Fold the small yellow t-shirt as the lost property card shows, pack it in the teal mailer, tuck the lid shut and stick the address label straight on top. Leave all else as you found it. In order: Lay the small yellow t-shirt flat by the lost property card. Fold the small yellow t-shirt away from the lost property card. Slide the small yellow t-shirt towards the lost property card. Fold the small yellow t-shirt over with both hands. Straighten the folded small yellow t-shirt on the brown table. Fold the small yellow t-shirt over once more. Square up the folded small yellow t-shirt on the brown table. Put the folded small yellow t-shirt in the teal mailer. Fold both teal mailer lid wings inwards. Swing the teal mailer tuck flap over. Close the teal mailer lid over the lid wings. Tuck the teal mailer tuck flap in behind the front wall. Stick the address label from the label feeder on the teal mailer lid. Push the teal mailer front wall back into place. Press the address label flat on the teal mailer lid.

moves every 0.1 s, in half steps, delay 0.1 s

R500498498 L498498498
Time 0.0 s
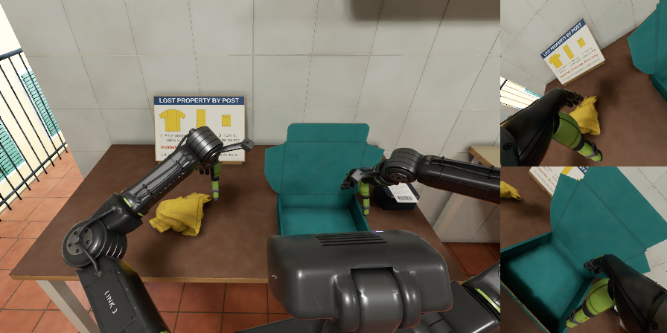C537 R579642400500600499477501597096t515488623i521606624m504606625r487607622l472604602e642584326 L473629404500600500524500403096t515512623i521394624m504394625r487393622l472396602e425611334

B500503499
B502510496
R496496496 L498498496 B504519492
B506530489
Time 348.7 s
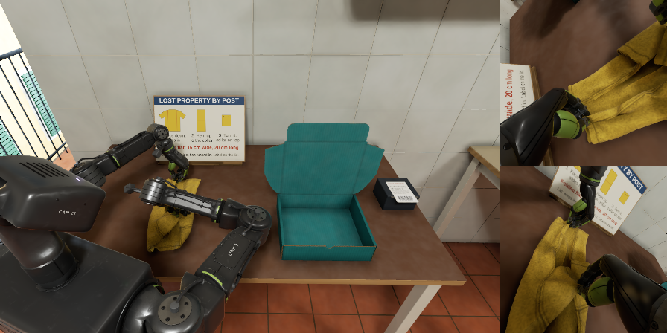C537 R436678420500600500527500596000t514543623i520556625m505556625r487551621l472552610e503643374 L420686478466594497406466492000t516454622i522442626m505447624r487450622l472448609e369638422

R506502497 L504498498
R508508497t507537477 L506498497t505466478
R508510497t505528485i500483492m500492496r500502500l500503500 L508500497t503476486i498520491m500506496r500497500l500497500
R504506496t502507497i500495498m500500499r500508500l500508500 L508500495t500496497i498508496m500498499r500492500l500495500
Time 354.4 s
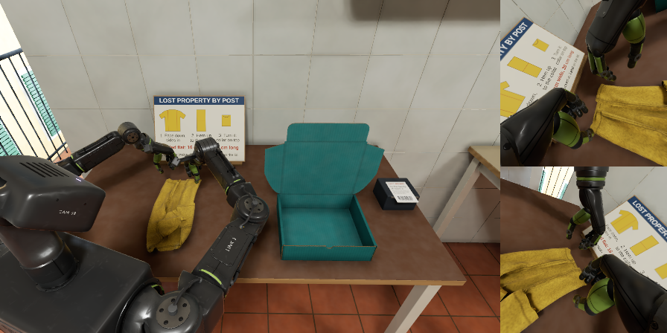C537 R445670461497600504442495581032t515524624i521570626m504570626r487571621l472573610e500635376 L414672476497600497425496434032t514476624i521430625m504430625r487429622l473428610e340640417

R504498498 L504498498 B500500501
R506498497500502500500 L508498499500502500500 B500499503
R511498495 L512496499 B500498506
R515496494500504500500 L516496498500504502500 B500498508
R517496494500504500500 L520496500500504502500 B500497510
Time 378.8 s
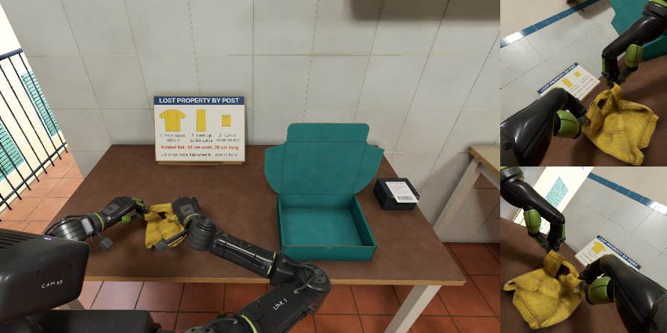C537 R442669408472582549460443572000t516550620i523559626m505552624r487551622l473552610e536659338 L411668408529583548457556429000t514450620i520442625m504447623r487448622l472447609e318664338

R500534478509504505500 L500532478508496495500
R498530482506504503500e500526480 L500530482506496495500
R501524488504502502500 L500524486506498497500
R501516490504502502500 L499518490504498498500
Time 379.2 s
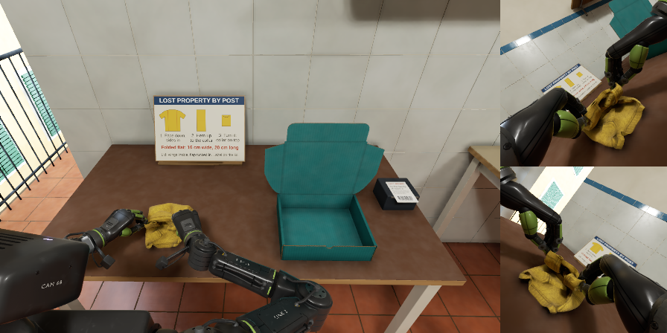C537 R442677402471578555464437569000t516550620i523559626m505552624r487551622l473552610e536666332 L411676403531578555462563432000t514450620i520442625m504447623r487448622l472447609e318672331

R499508494 L499508494
hold
hold
hold
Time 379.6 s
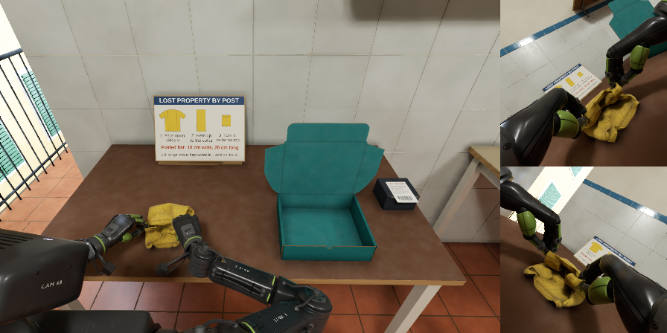C537 R442679401471577557465436568000t516550620i523559626m505552624r487551622l473552610e536668330 L411679402531577556463564433000t514450620i520442625m504447623r487448622l472447609e318675328

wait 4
R500488504498498498500 L500488504500502502500
R501476510496498498500 L501476510496502502500
R502466516494496497500 L500466516494504505500e496462533
R500460522491496495500 L500460520492504505500e496454539
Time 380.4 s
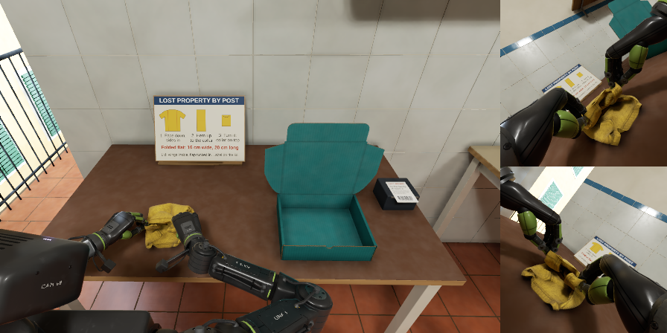C537 R442677402471578556464437569000t516550620i523559626m505552624r487551622l473552610e536666332 L411677403531578555462563432000t514450620i520442625m504447623r487448622l472447609e318673331

R501454528489496493500 L501456526489504507500
R499454530487494493500 L502454532487506508500
R500456536485494494500 L502456536485506510500
R498458538485496492500 L502458538485504510500
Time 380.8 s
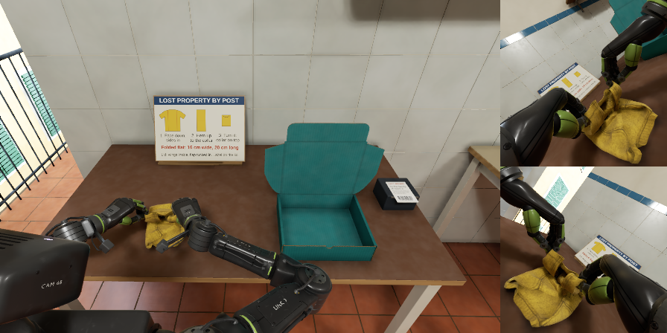C537 R442669408473583548459445572000t516550620i523559626m505552624r487551622l473552610e536656339 L411669409529583548457555429000t514450620i520442625m504447623r487448622l472447609e318662340

R499460542483496490500 L501460542485504510500
R499466544483494488500 L501466544483504512500
R499472542483494490500 L503472542483504512500
R500478538485496490500 L504476538485504510500
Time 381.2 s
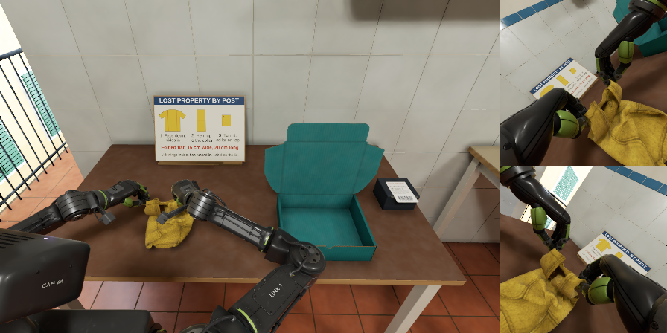C537 R442661417478591536452458577000t516550620i523559626m505552624r487551622l473552610e532645348 L411661418523590536450543424000t514450620i520442625m504447623r487448622l472447609e323651349

R499484530487498491500 L501482530487504508500
R498488520491498495500 L500488522491502507500
R499492510
hold
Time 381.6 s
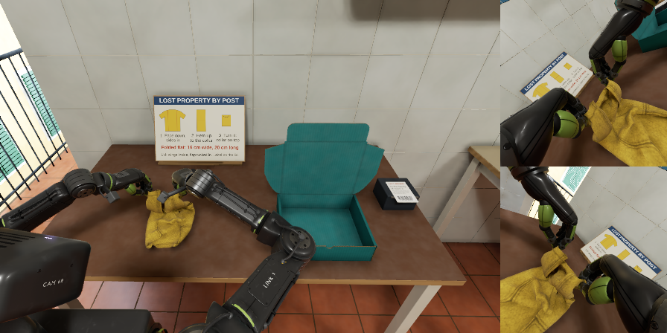C537 R442658424483595526448468579000t516550620i523559626m505552624r487551622l473552610e526640353 L411658425518595526446531422000t514450620i520442625m504447623r487448622l472447609e328645355

L500498498
hold
hold
hold
B503500500
